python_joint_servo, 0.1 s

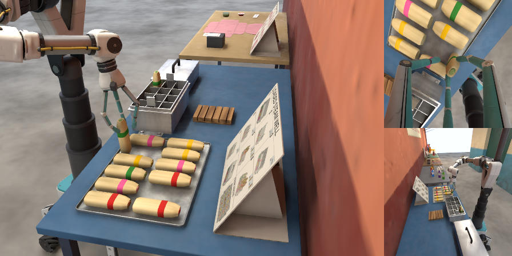R joints 81 59 -96 122 -110 74 51, 415 -183 113, 17 4 -99, -95 -24 -17, 49, tips 0 -29 199, 27 15 200, -27 16 200. Torso joints 430. Base. Camera 1107 -1009 689, -41 77 -49, 89 46 -1
arm.servo_j([1.408, 1.038, -1.682, 2.128, -1.924, 1.292, 0.895])
arm.gripper.move(0.049)
arm.move_thumb(0.000, -0.029, 0.199)
arm.move_index(0.027, 0.015, 0.200)
arm.move_middle(-0.027, 0.016, 0.200)
torso.move(0.430)
base.move(0.000, 0.000, 0.000)

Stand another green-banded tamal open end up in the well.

arm.servo_j([1.405, 1.025, -1.680, 2.110, -1.924, 1.289, 0.890])
arm.gripper.move(0.033)
arm.move_index(0.022, 0.016, 0.199)
arm.move_middle(-0.021, 0.015, 0.199)
